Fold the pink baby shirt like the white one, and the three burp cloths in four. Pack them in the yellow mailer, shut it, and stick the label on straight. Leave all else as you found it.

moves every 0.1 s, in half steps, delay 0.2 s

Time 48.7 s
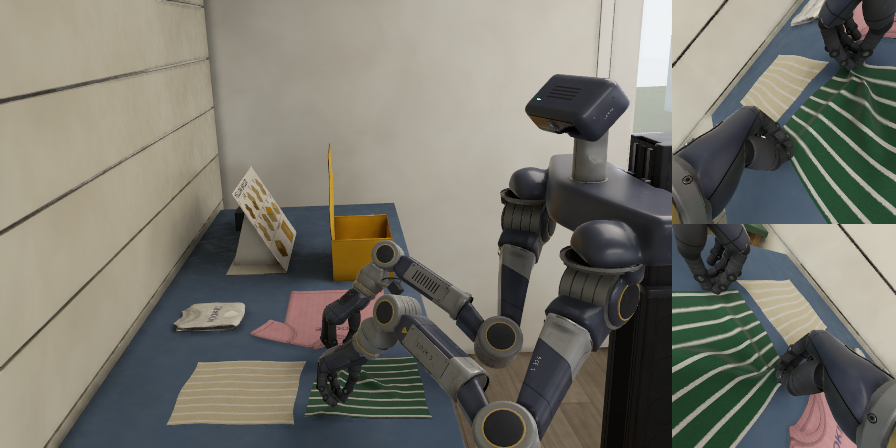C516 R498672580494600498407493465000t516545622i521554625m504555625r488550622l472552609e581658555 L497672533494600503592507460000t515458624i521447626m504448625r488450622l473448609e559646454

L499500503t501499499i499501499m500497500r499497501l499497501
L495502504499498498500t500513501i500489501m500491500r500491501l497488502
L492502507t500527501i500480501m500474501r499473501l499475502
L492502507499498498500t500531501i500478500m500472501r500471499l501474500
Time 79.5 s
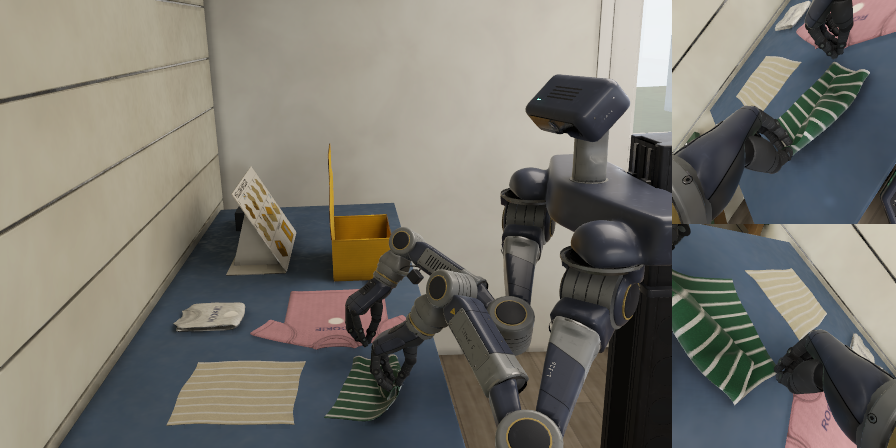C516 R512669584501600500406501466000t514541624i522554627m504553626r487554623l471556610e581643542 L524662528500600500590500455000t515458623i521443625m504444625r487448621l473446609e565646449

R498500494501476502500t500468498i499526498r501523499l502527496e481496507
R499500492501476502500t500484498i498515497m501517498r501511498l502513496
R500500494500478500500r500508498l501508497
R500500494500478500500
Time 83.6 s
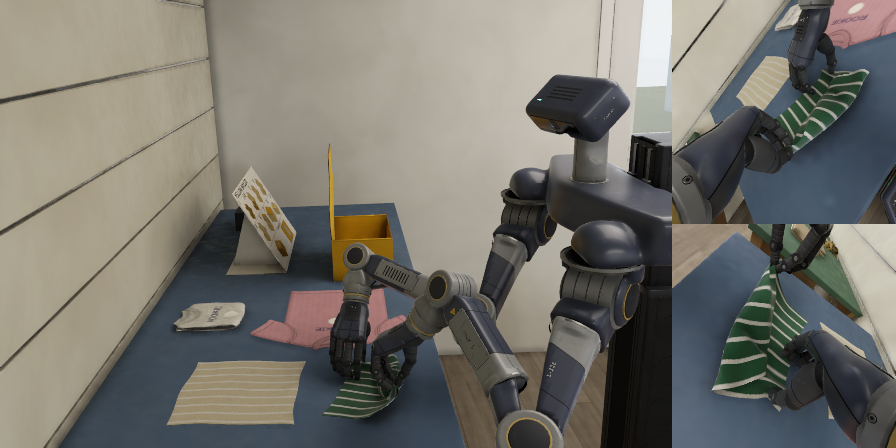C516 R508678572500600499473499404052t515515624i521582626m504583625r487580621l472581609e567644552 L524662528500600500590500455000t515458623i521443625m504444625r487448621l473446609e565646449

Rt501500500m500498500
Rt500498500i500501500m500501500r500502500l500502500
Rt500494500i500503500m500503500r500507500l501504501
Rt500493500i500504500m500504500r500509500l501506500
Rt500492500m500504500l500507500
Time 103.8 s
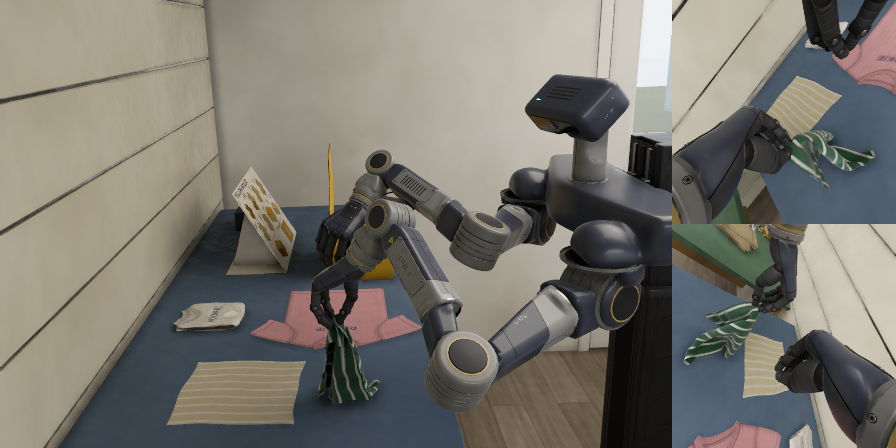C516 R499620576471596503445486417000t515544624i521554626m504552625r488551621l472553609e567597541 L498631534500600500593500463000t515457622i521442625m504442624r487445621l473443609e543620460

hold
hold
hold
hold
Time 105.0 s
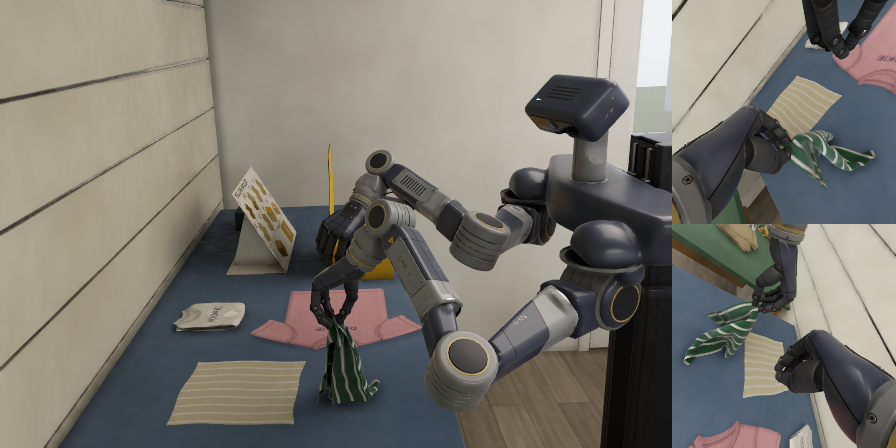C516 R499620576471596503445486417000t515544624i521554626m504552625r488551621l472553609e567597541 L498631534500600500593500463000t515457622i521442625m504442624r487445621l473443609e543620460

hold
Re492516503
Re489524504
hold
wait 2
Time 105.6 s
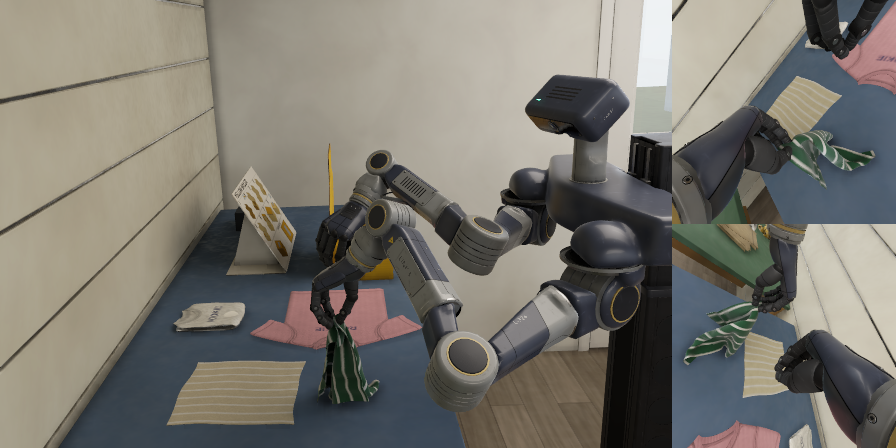C516 R499620576471596503445487417000t515544624i521554626m504552625r488551621l472553609e566600541 L498631534500600500593500463000t515457622i521442625m504442624r487445621l473443609e543619460

hold
hold
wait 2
R503496501 L503496501
R503488501e498490501 L503488501e500490500
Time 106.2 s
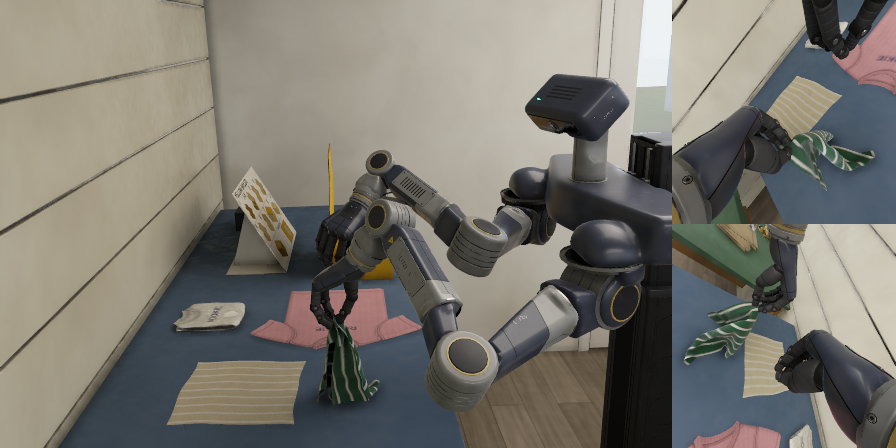C516 R499620576471596503445486417000t515544624i521554626m504552625r488551621l472553609e566600541 L498631534500600500593500463000t515457622i521442625m504442624r487445621l473443609e543620460

R503474501e498476501 L503474501e500476500
R503460501e498464501 L503460501e499462503
R503450501e497456503 L503450503e497454503
R503450503e497456503 L503450503e497456503
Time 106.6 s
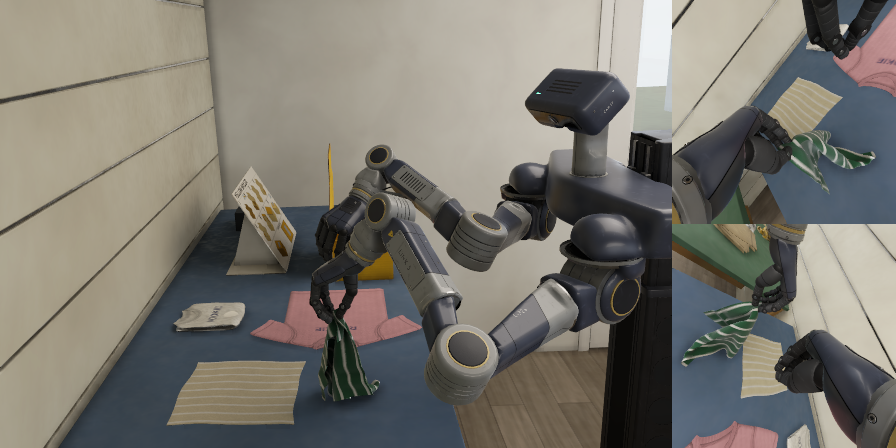C516 R499615576471596503445486417000t515544624i521554626m504552625r488551621l472553609e566595541 L498626534500600500593500463000t515457622i521442625m504442624r487445621l473443609e543614460

R503460503e496464501 L503460501e499464503
R503462501e498462501 L501460502e500462500
R503458501e498458501 L501456502e500458500
R503458501e498458501 L503456501e500458500
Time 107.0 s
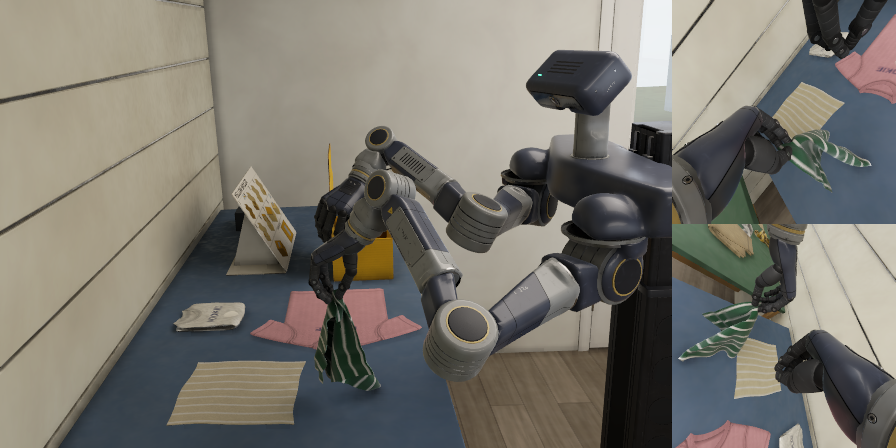C516 R499605576471596503445486417000t515544624i521554626m504552625r488551621l472553609e566586542 L498616534500600500593500463000t515457622i521442625m504442624r487445621l473443609e542605461

R503456501e498458501 L503456503e500458500
R503456501e498456501 L503456501e500458500
R503462501e500460500 L503462501e502462499
R503476501e500470500 L503476501e502472499
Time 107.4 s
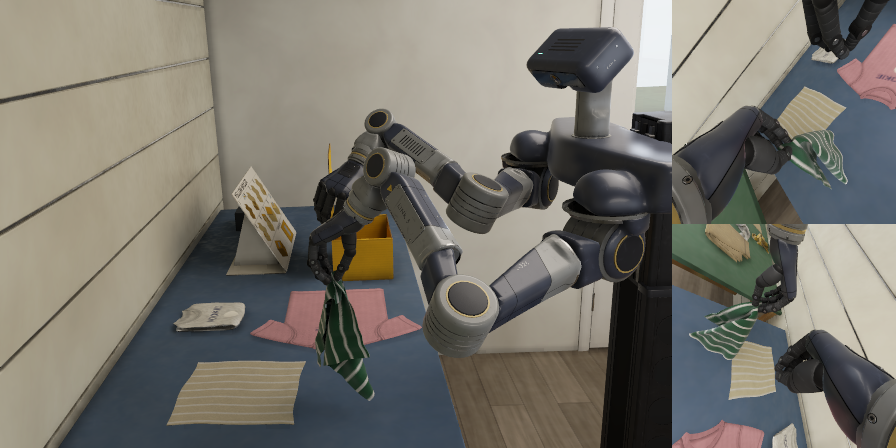C516 R499596576471596503445486417000t515544624i521554626m504552625r488551621l472553609e566576542 L498606534500600500593500463000t515457622i521442625m504442624r487445621l473443609e542595461

hold
hold
hold
hold
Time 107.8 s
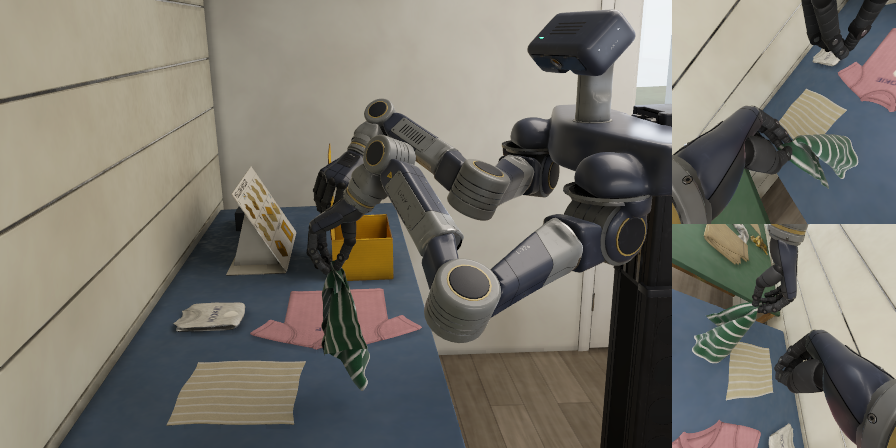C516 R499593576472596503445486417000t515544624i521554626m504552625r488551621l472553609e566573541 L498604534500600500593500463000t515457622i521442625m504442624r487445621l473443609e543592460

hold
R503498503
hold
hold
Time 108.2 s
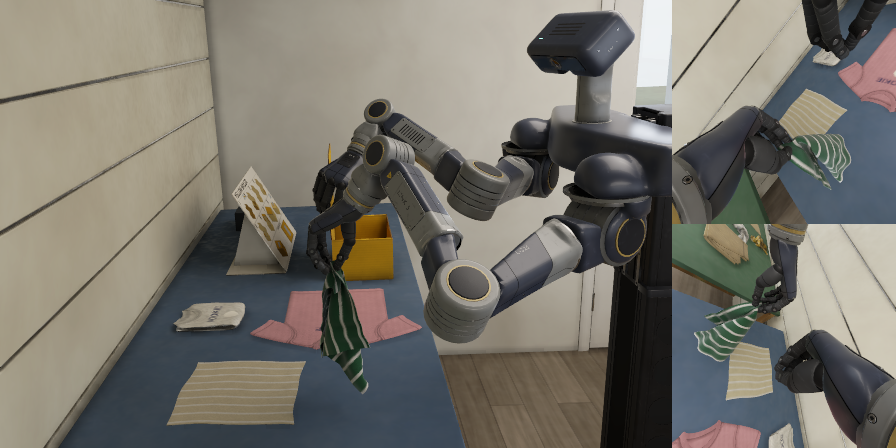C516 R499593576471596503445486417000t515544624i521554626m504552625r488551621l472553609e566573541 L498604534500600500593500463000t515457622i521442625m504442624r487445621l473443609e543592460

hold
hold
hold
hold
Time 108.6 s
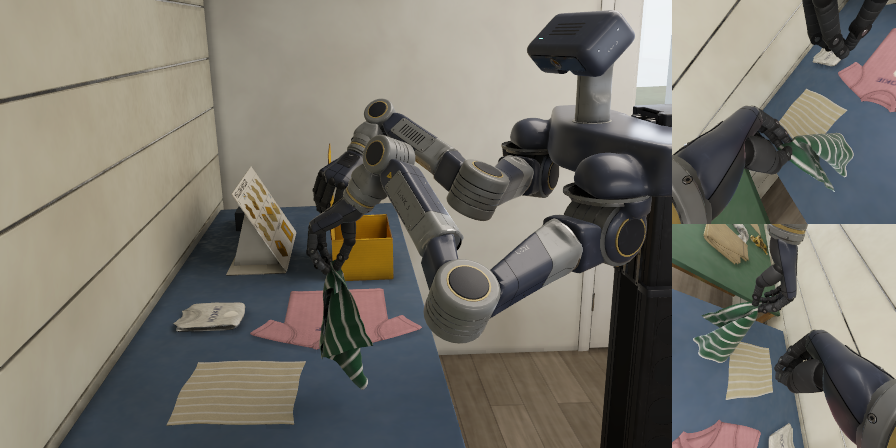C516 R499593576471596503445486417000t515544624i521554626m504552625r488551621l472553609e566573541 L498604534500600500593500463000t515457622i521442625m504442624r487445621l473443609e543592460

hold
hold
hold
R504512511489506493500m500501500e494482506
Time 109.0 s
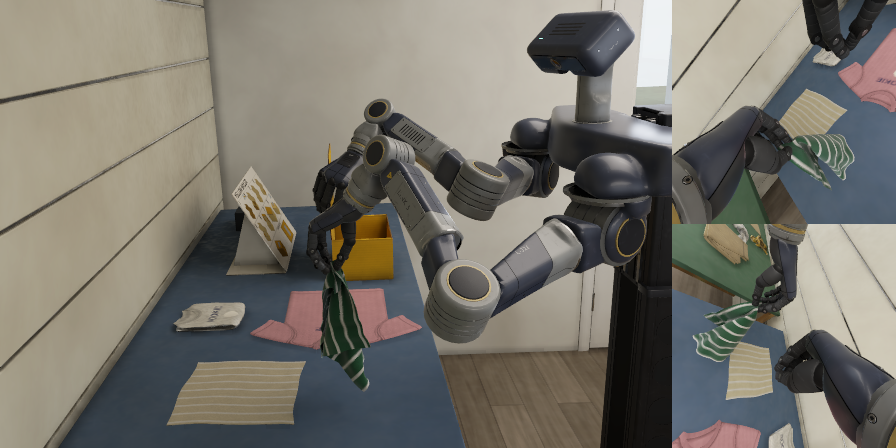C516 R499593576471596503445486417000t515544624i521554626m504552625r488551621l472553609e566573541 L498604534500600500593500463000t515457622i521442625m504442624r487445621l473443609e543592460

R503526522480512486500t500493501i500506501m500509502r499509502l498509502e484478514
R504532524477516483500t500475502i501521501m500523502r499524503l497523503e477482520
R503532522475516483500t500464501i501531500m500532500r500534500l499533500e479480520
R505532520475516483500t500468499i499524499m500523499r501525499l502524498e479482520
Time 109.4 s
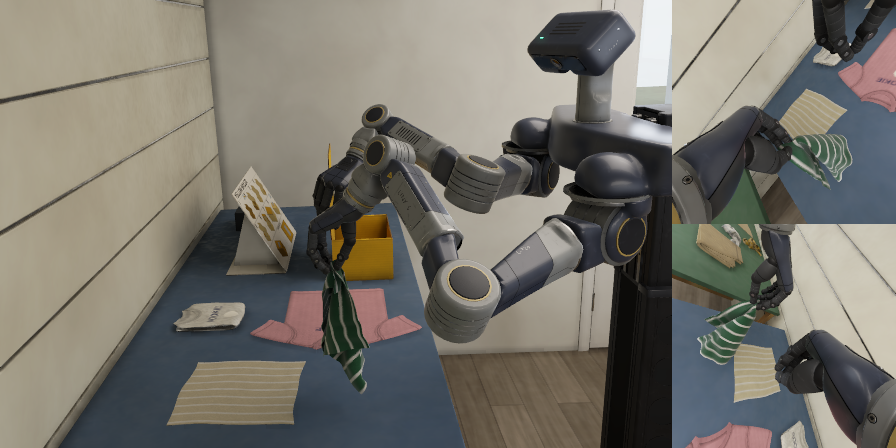C516 R499598579480598494438482424010t515536625i522561627m504561627r487561623l470563612e563569544 L498604534500600500593500463000t515457622i521442625m504442624r487445621l473443609e543592460

R506534517478516484500i499517498m500516498r501513498l502515497e478490522
R505536513478514484500i499508499r500507499l502508498e480484522
R504536511475514483500r500505499e480482522
R503536509475516483500m500502500e481482524
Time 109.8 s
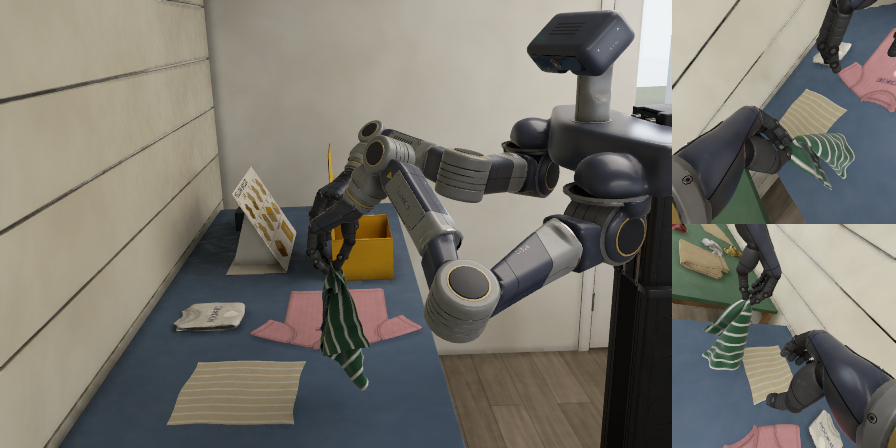C516 R500606581490597477427478435067t515505624i521588625m504588625r487586622l472590609e559565548 L498604534500600500593500463000t515457622i521442625m504442624r487445621l473443609e543592460

R503538508478516484500e481490524
R502538506478514484500
R503538503477514483500
R503540501477516483500
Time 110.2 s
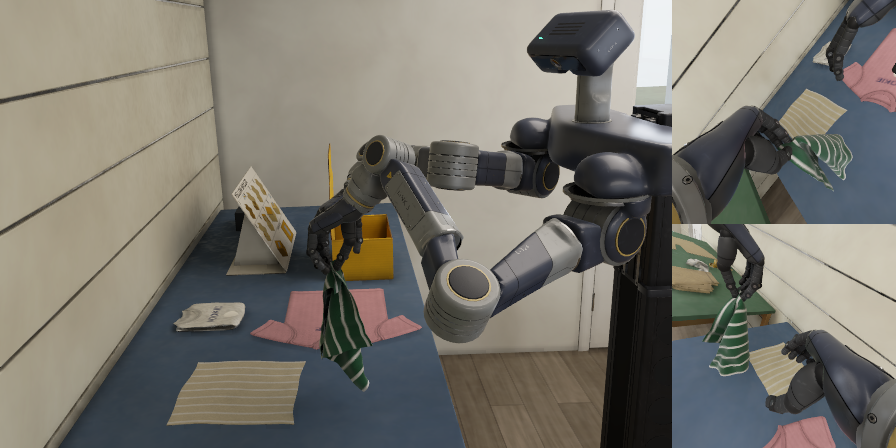C516 R501613582498593463418477447070t515504624i521589625m504589625r487590621l473590609e556563552 L498604534500600500593500463000t515457622i521442625m504442624r487445621l473443609e543592460

R502538499476516485500
R503538497475516483500
R503538497477516483500e482508521
R502538495478514484500e483508519
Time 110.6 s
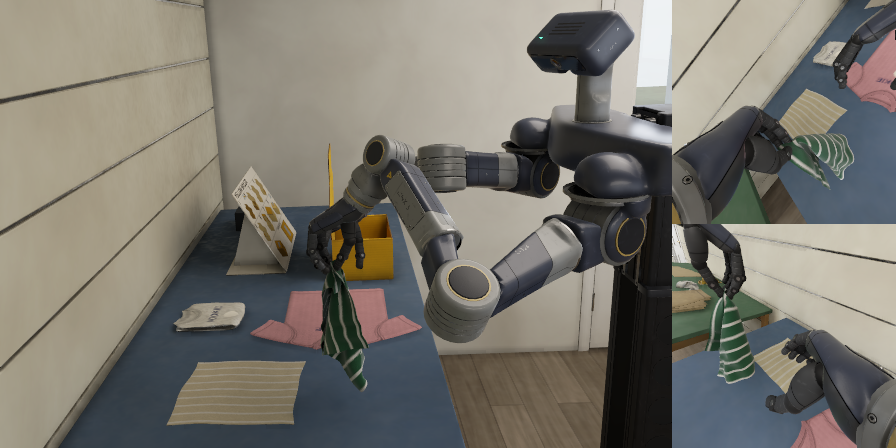C516 R501622581505583444409480463070t515504624i521589625m504589625r487590621l473590609e551566557 L498604534500600500593500463000t515457622i521442625m504442624r487445621l473443609e543592460

R502538493476514485500e483512519
R501538491475516483500e485512518
R503536490477516483500e486510520
R503536490478516484500e486514520
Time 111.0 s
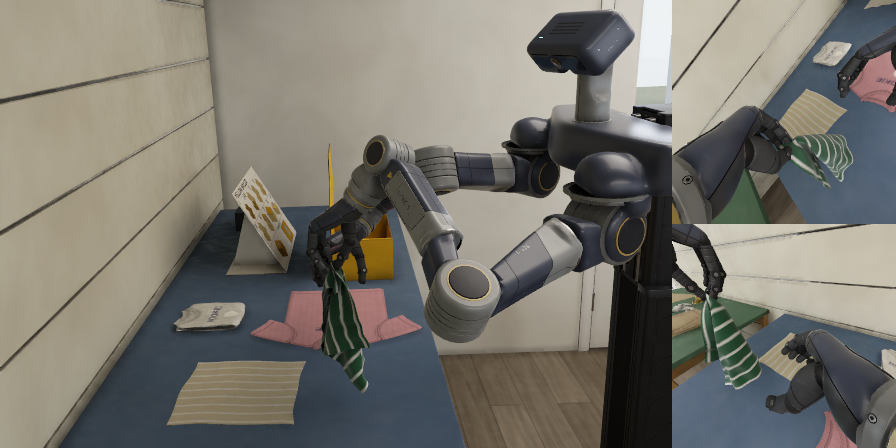C516 R501631579507570429404487477070t515504624i521589625m504589625r487590621l473590609e547568561 L498604534500600500593500463000t515457622i521442625m504442624r487445621l473443609e543592460

R503538490478516484500e487520513
R502538489477514483500e489530510
R502534489478514484500e492528507
R502520493487510492500
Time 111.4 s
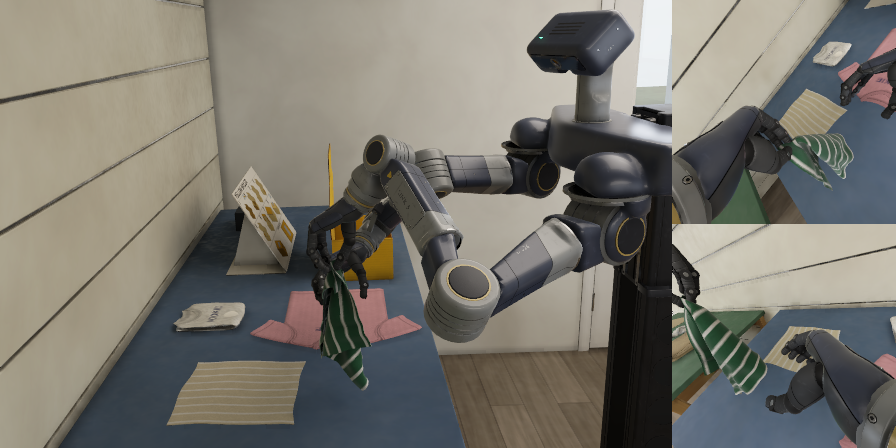C516 R501638576507556417401496489070t515504624i521589625m504589625r487590621l473590609e545572564 L498603534500600500593500463000t515457622i521442625m504442624r487445621l473443609e543592460

hold
R504498499500500500500
hold
hold
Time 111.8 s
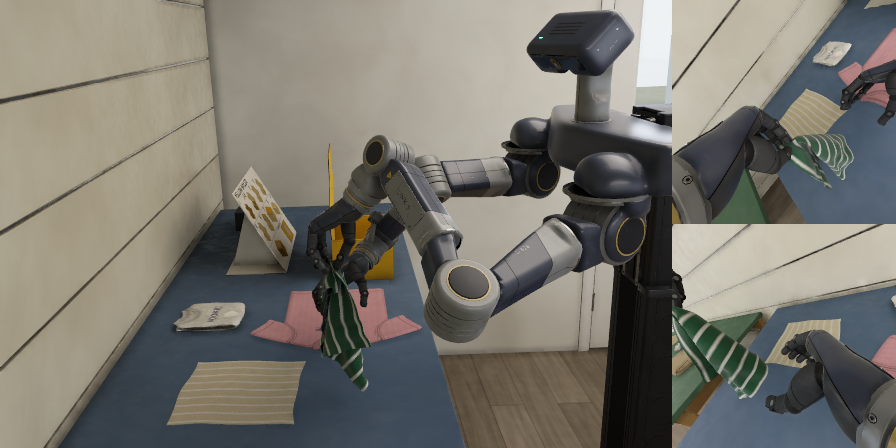C516 R501641575505550414400500494070t515504624i521589625m504589625r487590621l473590609e544574564 L498604534500600500593500463000t515457622i521442625m504442624r487445621l473443609e543592460

hold
hold
hold
hold
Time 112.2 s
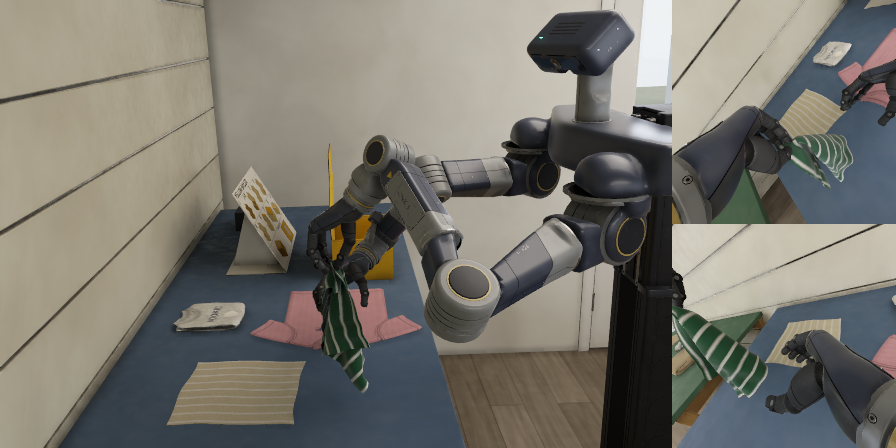C516 R501641574505550414400500494070t515504624i521589625m504589625r487590621l473590609e544574564 L498604534500600500593500463000t515457622i521442625m504442624r487445621l473443609e543592460

hold
hold
hold
hold
hold
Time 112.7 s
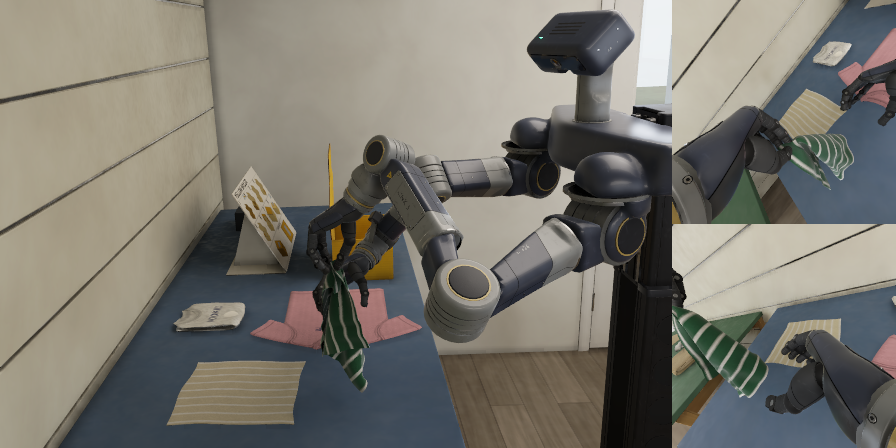C516 R501641574505550414400500494070t515504624i521589625m504589625r487590621l473590609e544574564 L498604534500600500593500463000t515457622i521442625m504442624r487445621l473443609e543592460

hold
hold
hold
hold
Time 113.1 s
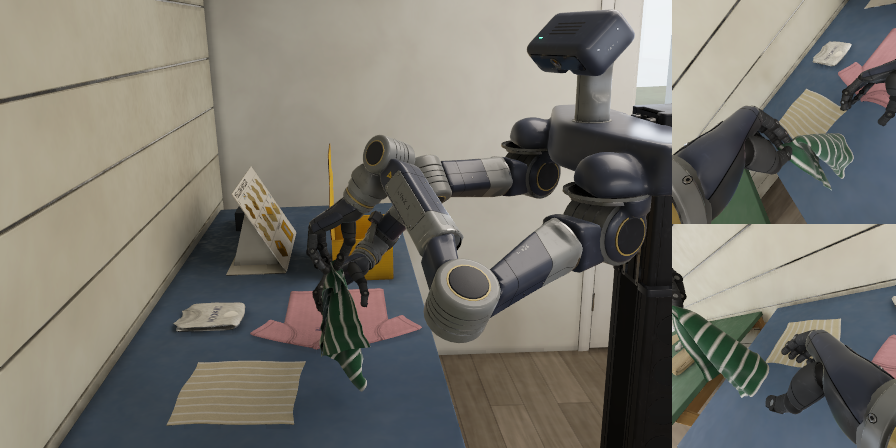C516 R501641574505550414400500494070t515504624i521589625m504589625r487590621l473590609e544574564 L498604534500600500593500463000t515457622i521442625m504442624r487445621l473443609e543592460

hold
hold
hold
R498500501498498501500
R487498498497490499500t500492500i500508500m500508500r500508500l500508497
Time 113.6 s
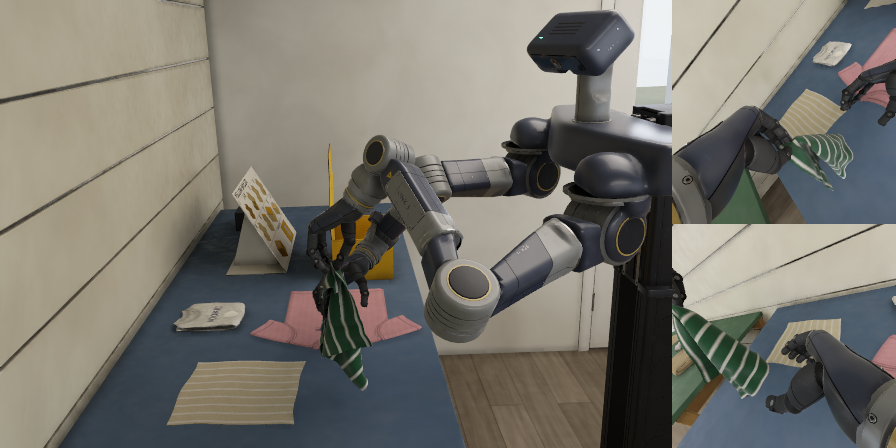C516 R501641574505550414400500494070t515504624i521589625m504589625r487590621l473590609e544574564 L498604534500600500593500463000t515457622i521442625m504442624r487445621l473443609e543592460

R473498495495484498500t500489500i500510500m500511500r500510500l499510496
R466498495495480498500i500509500r500509500l500508497
R466498493495480498500l499504498
R466498493494480500500l500502499
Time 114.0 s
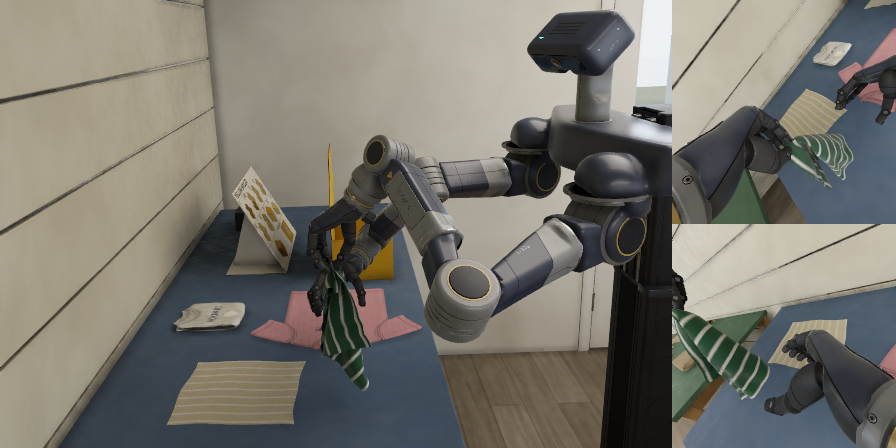C516 R497641573513548413401501485087t515496624i521598625m504598625r487598622l472598606e542577568 L498603534500600500593500463000t515457622i521442625m504442624r487445621l473443609e543592460

R466498493494480500500
R465496491493480498500e484518539
R465496491495482498500e485516541
R466498493496482499500e484520546 L503498501
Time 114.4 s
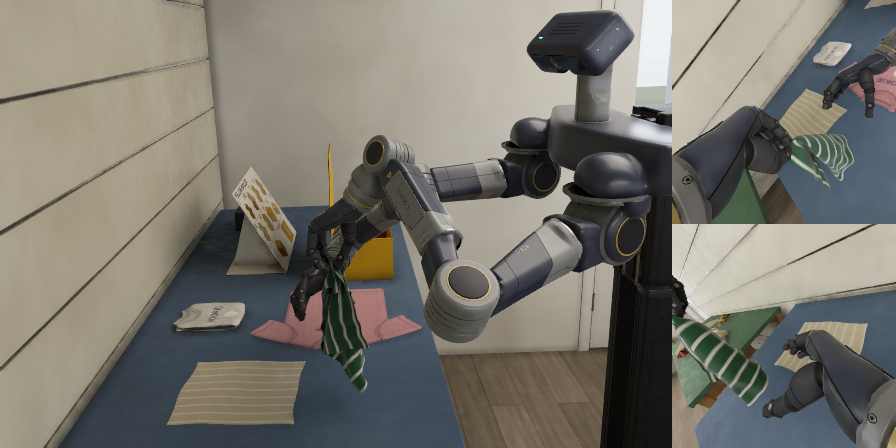C516 R489640572528543414405501469092t515493624i521600625m504600625r487600622l472601604e538581576 L498604534500600500593500463000t515457622i521442625m504442624r487445621l473443609e543592460

R468498492494480500500
R467498490493480498500
R468496492496482499500
R484498495497490499500
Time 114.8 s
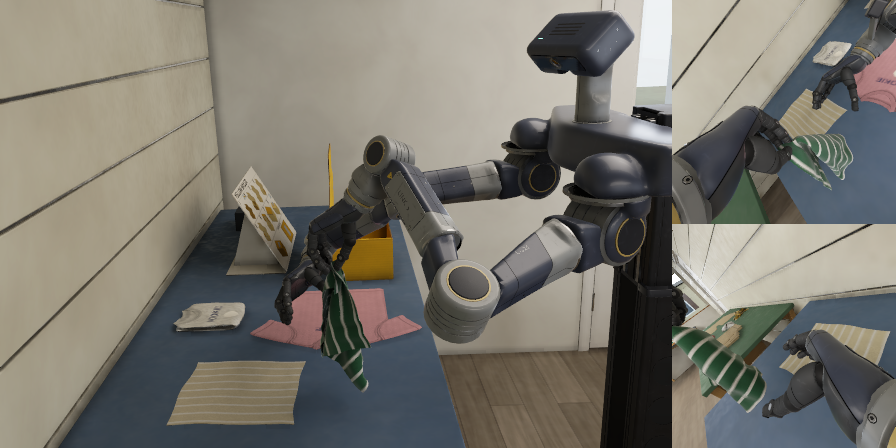C516 R482640570542539418411500455092t515493624i521600625m504600625r487601622l472601604e535586586 L498603534500600500593500463000t515457622i521442625m504442624r487445621l473443609e543592460

hold
hold
hold
hold
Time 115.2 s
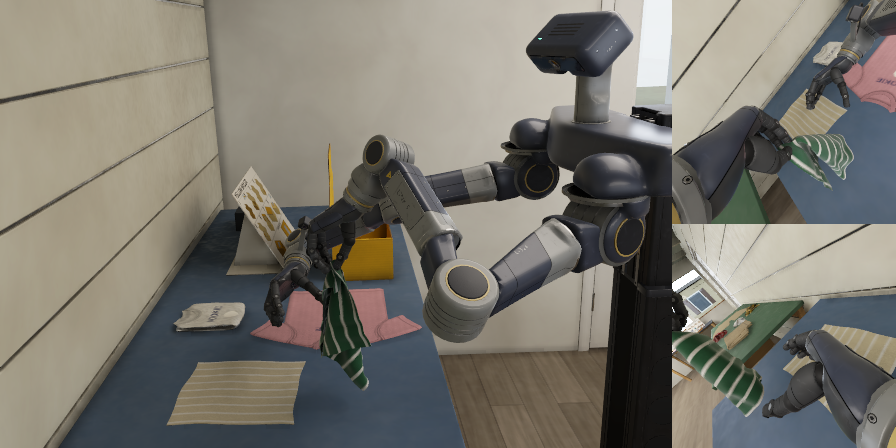C516 R479640569548537420414501449092t515493624i521600625m504600625r487601622l472601604e535589590 L497603535500600500593500463000t515457622i521442625m504442624r487445621l473443609e543592460

hold
R502498499
hold
hold
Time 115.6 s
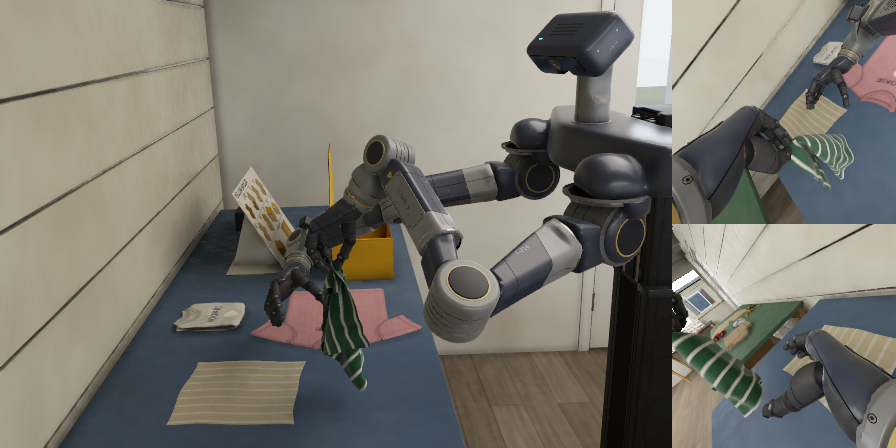C516 R479640569547537420414500449092t515493624i521600625m504600625r487601622l472601604e535588590 L498603534500600500593500463000t515457622i521442625m504442624r487445621l473443609e543592460

hold
hold
hold
hold
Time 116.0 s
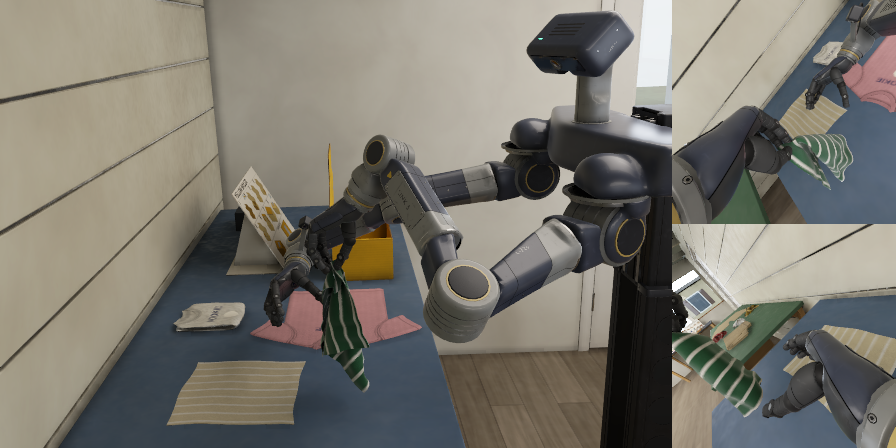C516 R479640569547537420414500449092t515493624i521600625m504600625r487601622l472601604e535588590 L498603534500600500593500463000t515457622i521442625m504442624r487445621l473443609e543592460

hold
hold
hold
hold
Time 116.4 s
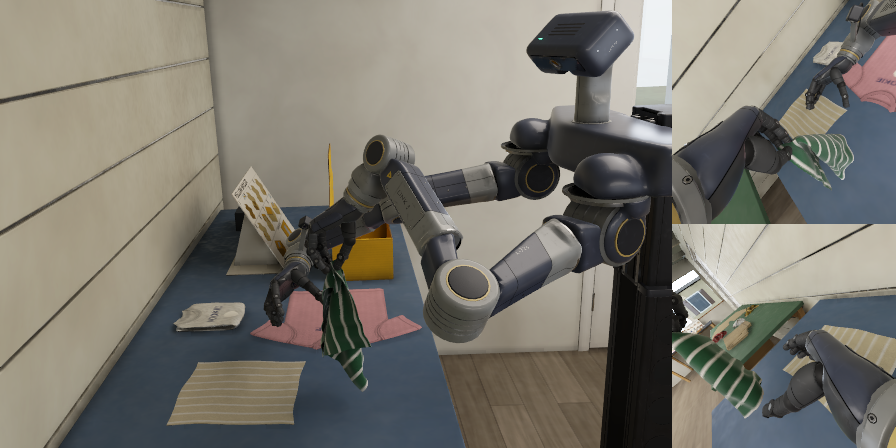C516 R479640569547537420414500449092t515493624i521600625m504600625r487601622l472601604e535588590 L498603534500600500593500463000t515457622i521442625m504442624r487445621l473443609e543592460

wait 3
R518502490501504502500
R533504478501508502500
R536502469500508500500
R536504469500508500500
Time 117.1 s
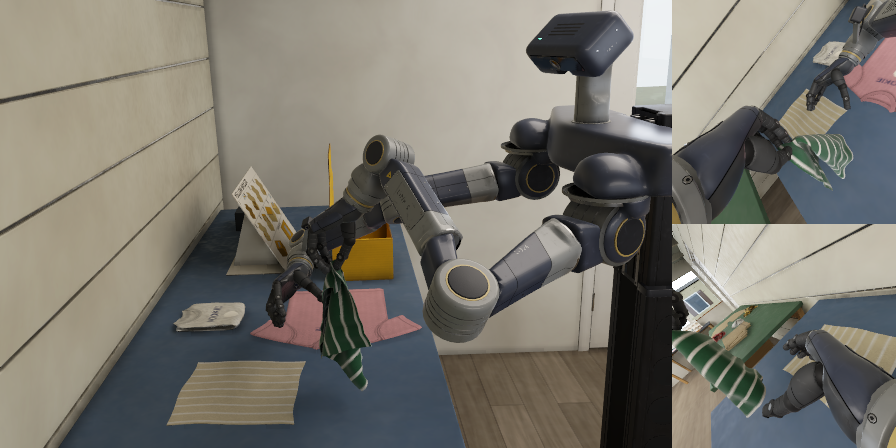C516 R482640566544538419412500452092t515493624i521600625m504600625r487601622l472601604e536586584 L497604535500600500593500463000t515457622i521442625m504442624r487445621l473443609e543592460

R534504469500508500500
R529504469500508500500e513482464
R527502467498508501500
R526502466500508500500
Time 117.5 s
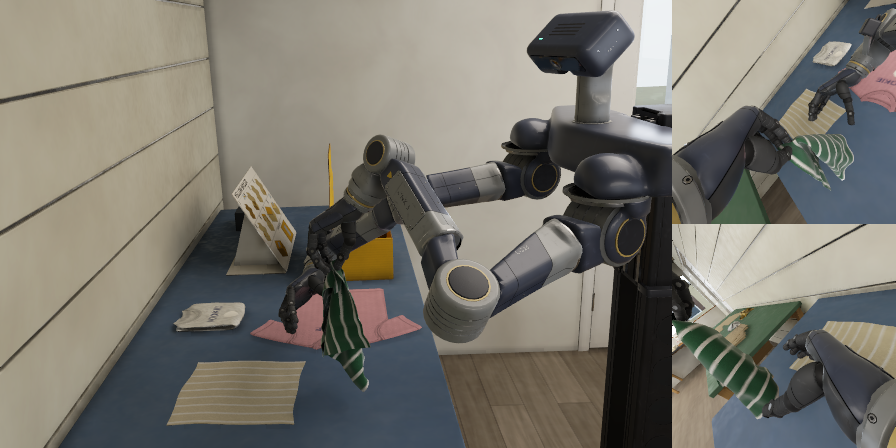C516 R488641559539538416409500458092t515493624i521600625m504600625r487601622l472601604e539583574 L498603534500600500593500463000t515457622i521442625m504442624r487445621l473443609e543592460

R526504464500508500500
R522500465500508500500
R514500478
hold
